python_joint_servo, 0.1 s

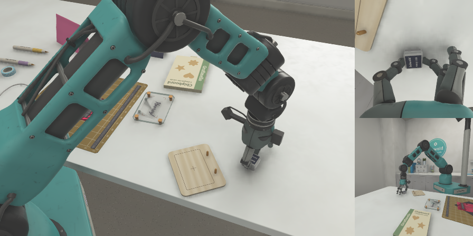R joints -4 46 96 0 38 -27, 541 38 22, 0 0 -100, 85 52 0, 28, tips 0 -23 120, 19 66 121, 0 20 122, -19 66 121. Camera 200 -330 623, 27 66 -70, 92 -40 -3
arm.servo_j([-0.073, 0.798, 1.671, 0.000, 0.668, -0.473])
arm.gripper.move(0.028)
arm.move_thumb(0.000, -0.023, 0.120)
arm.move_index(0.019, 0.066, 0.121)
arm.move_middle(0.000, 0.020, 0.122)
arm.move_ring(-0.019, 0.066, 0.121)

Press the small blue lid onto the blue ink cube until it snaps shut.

arm.servo_j([-0.074, 0.800, 1.670, 0.001, 0.667, -0.473])
arm.gripper.move(0.014)
arm.move_thumb(0.000, -0.017, 0.119)
arm.move_middle(0.000, 0.010, 0.119)
